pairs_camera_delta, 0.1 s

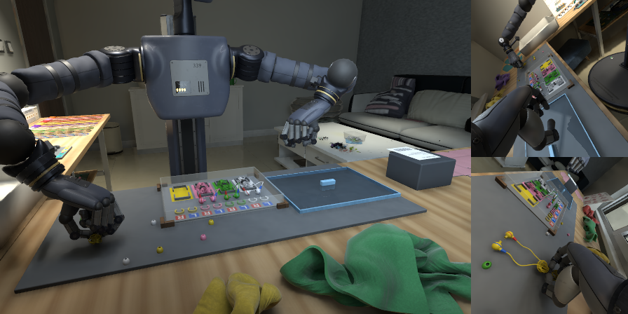R -258 155 535, 5 98 18, 96 -10 26, 2, tips 17 34 106, 18 58 108, 7 45 63, -10 41 57, -22 41 52. L 175 -23 784, 1 95 31, 95 -11 29, 11, tips 17 -28 107, 17 -65 108, 7 -44 74, -10 -40 66, -21 -39 59. Base. Camera 324, -2 -95 -30

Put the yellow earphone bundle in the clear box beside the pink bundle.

R: position x=-2 y=-24 z=+0 grip=-2 thumb thumb_x=+1 thumb_y=+7 thumb_z=-3 index index_x=+1 index_y=-5 index_z=-3 middle middle_x=+0 middle_y=+0 middle_z=+0 ring ring_x=+0 ring_y=+1 ring_z=-1 little little_x=+0 little_y=+0 little_z=+0 | L: position x=+0 y=+0 z=+0 grip=-1 thumb thumb_x=+0 thumb_y=+0 thumb_z=+0 index index_x=+0 index_y=+0 index_z=+0 middle middle_x=+0 middle_y=+0 middle_z=+0 ring ring_x=+0 ring_y=+0 ring_z=+0 little little_x=+0 little_y=+0 little_z=-1 | base forward=+0 left=+0 turn_left=+0.0
